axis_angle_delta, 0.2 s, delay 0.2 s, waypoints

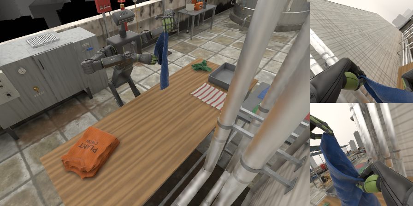R 478 -27 456, 14 91 -40, 96 -2 29, 0, tips 17 39 126, 21 53 126, 5 51 128, -13 47 122, -28 49 110. L 509 48 646, 53 -53 -67, -31 61 -73, 0, tips 15 -41 125, 22 -53 126, 2 -46 125, -12 -46 121, -28 -49 109. Base. Camera 1357 -870 1113, -54 49 -68, 70 71 -4

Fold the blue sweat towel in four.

right position: 0.2 -3.0 0.0; rotation: -0.64 -0.53 -0.56 21.5; thumb: 0.3 3.5 -1.7; index: -0.1 -1.9 -0.9; middle: 0.0 -1.4 -0.8; ring: 0.0 0.0 0.0; little: 0.0 0.1 0.0
left position: -0.6 1.8 -3.8; rotation: 0.21 0.12 0.97 10.5; gripper: 0.0; thumb: 0.4 -3.2 -1.6; index: -0.3 2.1 -0.9; middle: 0.2 0.8 -0.5; ring: 0.0 -0.1 0.0; little: 0.0 -0.1 0.0
base: 0.1 0.0 0.0
